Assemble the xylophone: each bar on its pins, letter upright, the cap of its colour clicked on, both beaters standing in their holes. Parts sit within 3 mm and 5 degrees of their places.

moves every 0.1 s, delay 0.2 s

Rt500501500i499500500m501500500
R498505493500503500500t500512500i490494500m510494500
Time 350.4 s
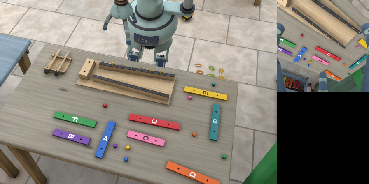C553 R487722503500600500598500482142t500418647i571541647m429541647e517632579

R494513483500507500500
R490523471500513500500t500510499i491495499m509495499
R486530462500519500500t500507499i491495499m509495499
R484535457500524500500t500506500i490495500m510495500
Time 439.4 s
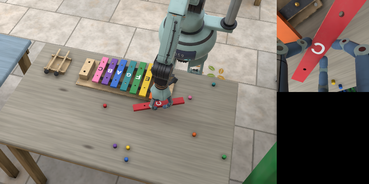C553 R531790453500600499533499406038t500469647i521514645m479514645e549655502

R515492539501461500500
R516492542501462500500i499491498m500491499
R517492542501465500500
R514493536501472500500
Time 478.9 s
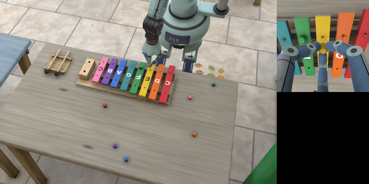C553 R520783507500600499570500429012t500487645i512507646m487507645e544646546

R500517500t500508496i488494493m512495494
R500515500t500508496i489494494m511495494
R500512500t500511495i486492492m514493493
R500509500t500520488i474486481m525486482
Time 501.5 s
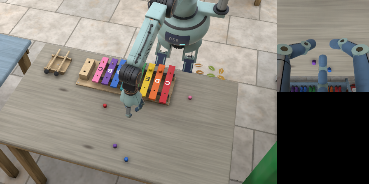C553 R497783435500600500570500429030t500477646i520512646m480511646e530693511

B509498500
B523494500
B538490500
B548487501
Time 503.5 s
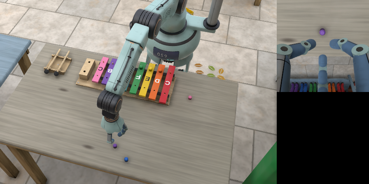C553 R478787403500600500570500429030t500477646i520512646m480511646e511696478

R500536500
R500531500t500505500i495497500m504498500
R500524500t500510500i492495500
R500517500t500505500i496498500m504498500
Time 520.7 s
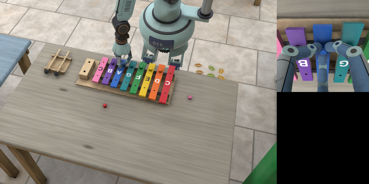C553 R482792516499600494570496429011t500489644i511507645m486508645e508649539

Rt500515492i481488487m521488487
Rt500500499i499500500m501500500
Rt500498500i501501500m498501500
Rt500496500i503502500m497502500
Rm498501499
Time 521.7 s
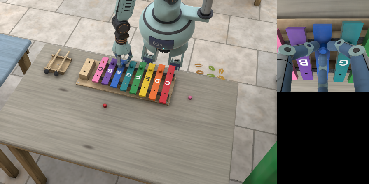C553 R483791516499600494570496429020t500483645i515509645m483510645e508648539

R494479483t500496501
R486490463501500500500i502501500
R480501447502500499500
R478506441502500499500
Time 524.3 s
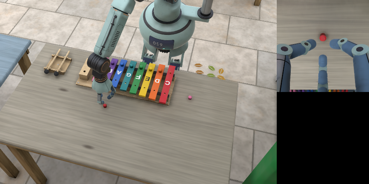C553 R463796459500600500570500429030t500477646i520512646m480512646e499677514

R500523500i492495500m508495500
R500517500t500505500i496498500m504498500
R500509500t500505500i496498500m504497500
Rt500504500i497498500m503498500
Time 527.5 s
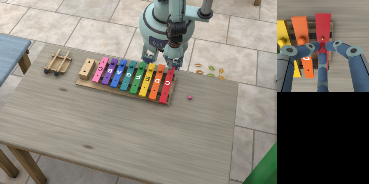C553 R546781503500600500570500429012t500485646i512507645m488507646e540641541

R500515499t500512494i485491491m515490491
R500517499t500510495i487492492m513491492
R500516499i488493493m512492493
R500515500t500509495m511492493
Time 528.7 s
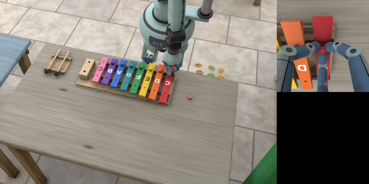C553 R546792502500600499570500429010t500486644i511507644m488506644e541648529

R500508500
R500503500
R500499500
R500498500
R500497500
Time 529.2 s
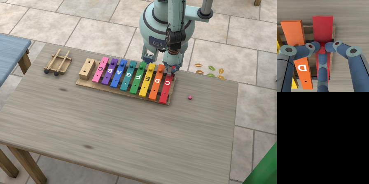C553 R546792502500600499570500429010t500486644i510507645m489506645e541647530

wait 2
Rt500522487i473484478m528484478
Rt500508496i490494494m511494494
Rt500499500i501500500m499500500
Rt500497500i502501500m498502500
Rt500497500i502502500m498502500
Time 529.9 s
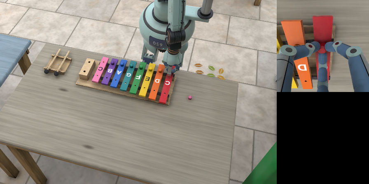C553 R546792502500600500570500429012t500485645i512507645m488506645e541647530

hold
hold
Ri503501500m497501500
R500498500t500499501i504502501m496502501
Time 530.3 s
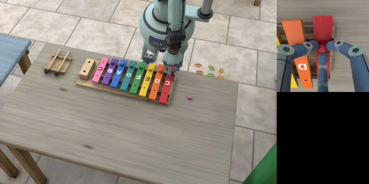C553 R546791502500600500570500429019t500481645i514509645m486508646e541647530

R501489500t500498501i504502501
R504480496t500496501i504502501m496502501
R515484483
R527494468
R533505460m499501500
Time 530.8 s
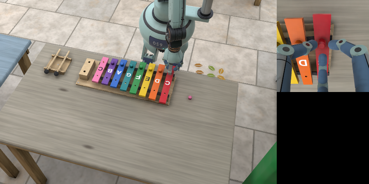C553 R548785500500600499570500429027t500478646i518511646m481510647e542644535

R534511459i501500500
R533514461
R531513464
R525510472
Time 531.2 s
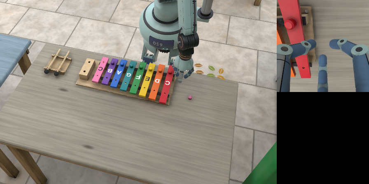C553 R562788484499600500570500429030t500477646i520512647m480511647e549652524

R518508479
R508504490
R502501497
hold
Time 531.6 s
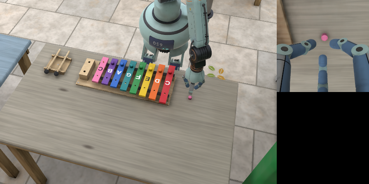C553 R572792473500600500570500429030t500477646i520511647m480512647e554658518

hold
R499510500
R498520501
R498526501
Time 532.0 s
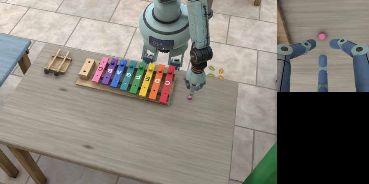C553 R572792473500600500570500429030t500477646i520511647m480512647e554659517

R499527501t500504500i496498500m504498500
R500523500
R500517500t500505500i496498500m504497500
R500509500t500505500i496497500m505497500
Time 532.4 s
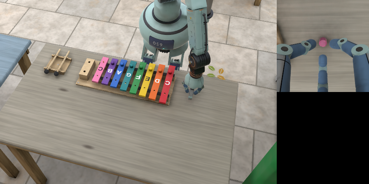C553 R571804473500600500570500429025t500480646i518510647m482510647e555666511

Rt500504500i496497500m505497500
Rt500501500i499499499m502499499
Rt500505498i492496496m508496496
Rt500512494i485492491m515492491
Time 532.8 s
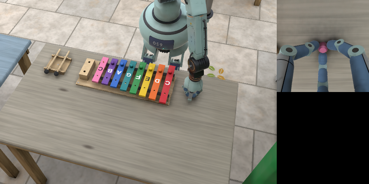C553 R571806473500600500570500429016t500484647i515508647m486508647e556667510

Rt500517491i479489487m520488487
R499498501
R497486501
R493474503i481489488
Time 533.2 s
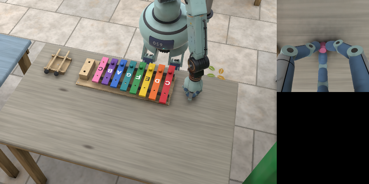C553 R571806473500600500570500429012t500486645i513507645m488507645e555667510

R477469510
R460470517m519490488
R450475521
R447479523
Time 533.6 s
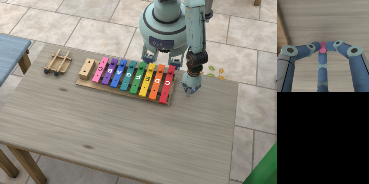C553 R562794477500600499570499429012t500486645i513507645m488507645e549656518

R446486524
R445491524
R444494524
R443495525
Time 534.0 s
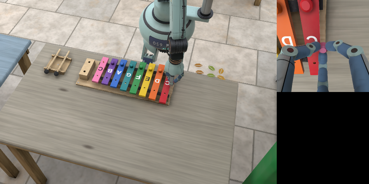C553 R541788486501600499570499429012t500486645i513507645m488507645e537649528

R443496525
R442496525
R442496525
R443496524
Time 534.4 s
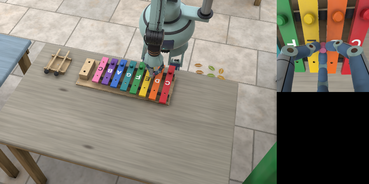C553 R517786496501600499570499429012t500486645i513507645m488507645e526646535

R443496525
R442496525
R442496525
R442496525
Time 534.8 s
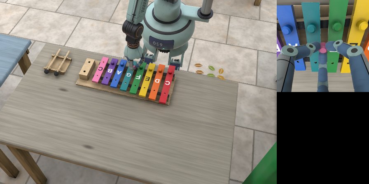C553 R493784507501600499570499429012t500486645i513507645m488507645e516645540

R443496525
R445496524
R456497519
R469499513
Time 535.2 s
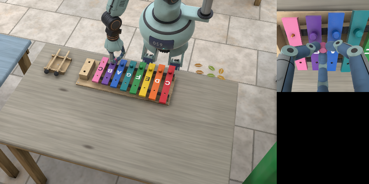C553 R468782517501600499570499429012t500486645i513507645m488507645e506647544

R484499506
R494500502
hold
hold
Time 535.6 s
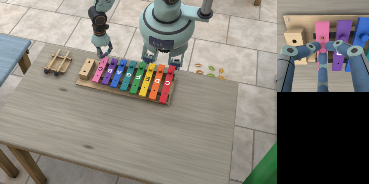C553 R457781521501600499570499429012t500486645i513507645m488507645e501648546

R500508499t500514492i483489489m517490489
R501515498t500512494i485490491m515491491
R500518498t500511494i487491492m514492492
R500517499t500510495i487492493m513493493
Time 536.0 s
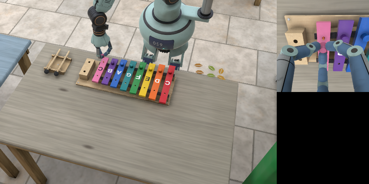C553 R457783521500600499570499429012t500486645i513507645m488507645e500650544

R500515500i488492493m512493493
R501512500t500513493i484490490m516491490
R501508500t500522486i472484479m527484480
R500505500t500529480i465480469m534480470
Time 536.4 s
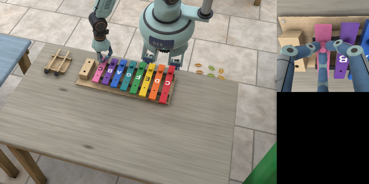C553 R457790521500600499570499429012t500486645i513507646m488507646e496654542

R500506500t500529480i465480469m534480469
R500509500
R500510500
R501511500i465480469m534480469
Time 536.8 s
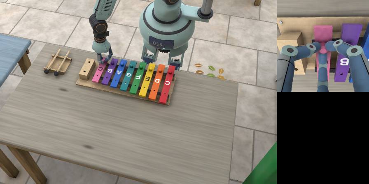C553 R457792521500600499570499429011t500487644i513507645m489506645e495655541

hold
R501508501
R501504500
R501500500
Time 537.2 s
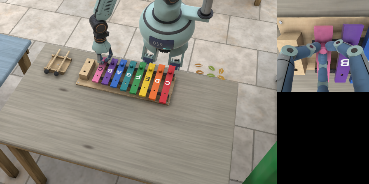C553 R457792521500600499570500429010t500487644i513507645m489506644e495655541

R501498500
R501498500
hold
hold
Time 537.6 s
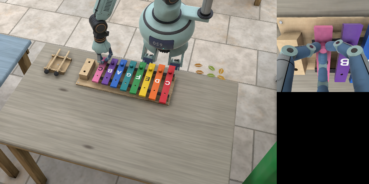C553 R457792521500600500570499429011t500487645i512507645m489506645e496654541

Rt500515492i480489487m520489487
Rt500500499i499500500m501500500
Rt500498500i502501500m498501500
Rt500497500i503502500m497502500
Rm498501499
Rt500499500
hold
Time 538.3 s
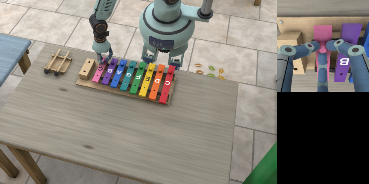C553 R457791521500600499570499429019t500483645i516508645m485508645e496654541

hold
R498493500500501500500t500496500i503502500m496503501
R495481500500503500500t500495501i504503501m495503501
R486478501500513500500t500495501
R473485501500527500500t500497501m497502501
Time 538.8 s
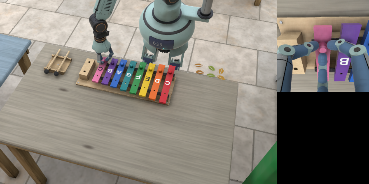C553 R457789521500600499569499428023t500481645i517509645m483509645e497652543

R464495500500537500500
R463500500500541500500i501501500
R466502501500541500500t500499500
R469502501500541500500
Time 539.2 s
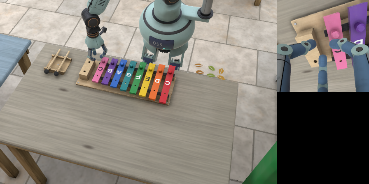C553 R445784521500600499534499406030t500477646i520511646m480512646e493654544

R471502500500540501500
R471502500500540501500
R471501500500541500500
R472501500500541500500
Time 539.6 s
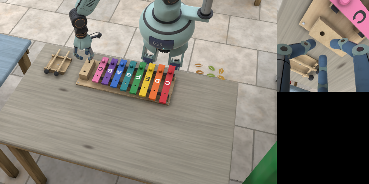C553 R430785521500600500467500406031t500476646i520512646m480512646e485660544

R472502501500541501500
R472502501500540501500
R470502500499541501500
R469502500499541500500
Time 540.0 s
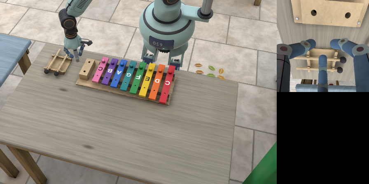C553 R419785521500600500423500436031t500476646i520512646m480512646e479666545

R467502500500541500500
R466502500500540501500
R469502501500534501500
R474501501500526500500
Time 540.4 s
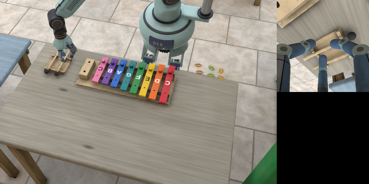C553 R405786521500600500400500492031t500476646i520512646m480512646e471676545

R482501500500517500500
R492501500500508501500
hold
hold
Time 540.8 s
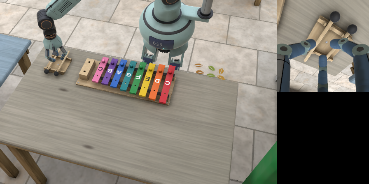C553 R395786521500600501404500526031t500476646i520512646m480512646e467682546

hold
R501511503
R502523507
R502530508
